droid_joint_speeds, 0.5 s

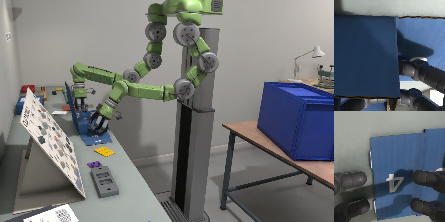R joints 7 5 34 66 62 -134 -47, 526 -199 10, -1 21 -98, -6 98 21, 48, tips 18 -32 131, 18 32 130, -18 32 131, -18 -32 130. L joints -18 -42 67 70 6 -73 -45, 513 116 19, 59 4 -81, -7 100 0, 0, tips 19 8 130, 18 -5 129, -18 -7 130, -18 7 130. Torso joints 828. Base. Camera 683 1350 505, -40 -87 -29, -92 40 5

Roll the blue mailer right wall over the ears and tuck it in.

[0.00, 0.00, 0.00, 0.00, 0.00, 0.00, 0.00, 0.61, 0.000, 0.000, 0.000, 0.000, 0.000, 0.000, 0.000, 0.000, 0.000, 0.000, 0.000, 0.000, 0.00, 0.00, -0.02, -0.01, -0.02, 0.02, 0.02, 1.00, 0.000, 0.000, 0.000, 0.000, 0.000, 0.000, 0.000, 0.000, 0.000, 0.000, 0.000, 0.000, 0.000, 0.000, 0.000, 0.000]
